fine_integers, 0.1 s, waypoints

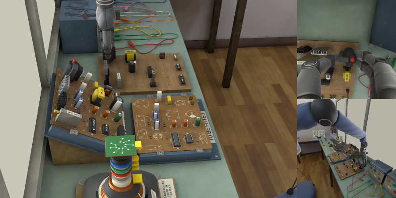R 948 -226 832, -1 0 -100, 25 -97 0, 42, tips 0 -32 176, 15 33 178, -15 33 178. Base. Camera 623 946 1591, 11 -76 -64, -99 -16 3
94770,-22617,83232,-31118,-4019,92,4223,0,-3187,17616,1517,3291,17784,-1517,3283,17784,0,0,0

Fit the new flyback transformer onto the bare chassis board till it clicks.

94058,-21542,87970,-31123,-4022,84,2857,0,-1017,16931,1517,1504,17292,-1517,1495,17291,11,32,-2
